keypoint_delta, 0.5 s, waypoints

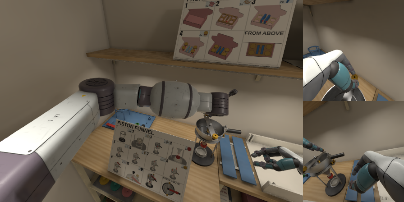R 492 520 329, -68 65 34, 46 0 89, 10, tips 21 37 153, 23 80 154, 8 54 93. L 320 421 556, 51 81 28, 50 -1 -87, 9, tips 23 -36 153, 24 -77 156, 9 -55 85. Base. Camera 695, 0 52 85, 100 0 0

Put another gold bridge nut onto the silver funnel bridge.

R500500500498500496502500504t500500500i500500500m500500500 L500502501496500508505500492t500495499i501506498m500500500 B500500500
